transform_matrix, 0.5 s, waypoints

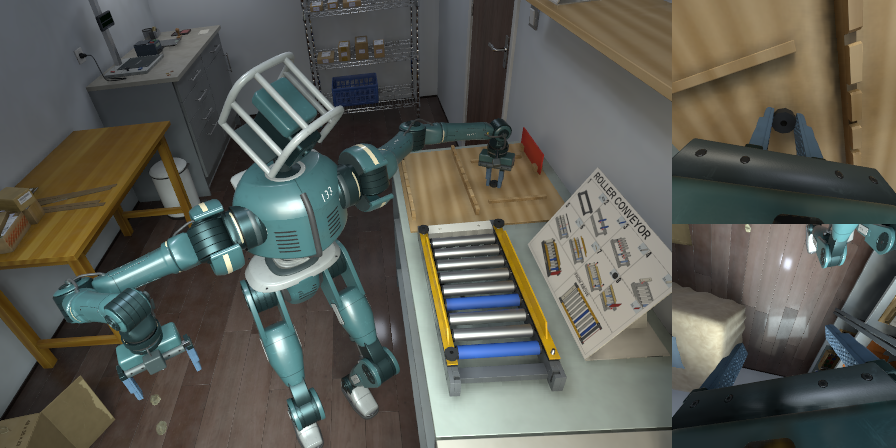R 279 -420 202, 0 0 -100, 0 100 0, 110. L -12 770 39, 0 0 -100, -87 -50 0, 29. Base. Camera 964 -299 972, -73 32 -61, 48 87 -12
right matrix: -1.000 0.000 0.000 0.279 0.000 1.000 0.000 -0.420 0.000 0.000 -1.000 0.202; gripper: 0.110
left matrix: 0.502 -0.865 0.003 -0.012 -0.865 -0.502 0.002 0.770 0.000 -0.004 -1.000 0.039; gripper: 0.029
base: 0.000 0.000 0.000

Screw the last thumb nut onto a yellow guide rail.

right matrix: -1.000 0.000 0.000 0.278 0.000 1.000 0.000 -0.420 0.000 0.000 -1.000 0.202
left matrix: 0.415 -0.910 -0.002 0.027 -0.910 -0.415 0.000 0.738 -0.001 0.002 -1.000 0.131; gripper: 0.001
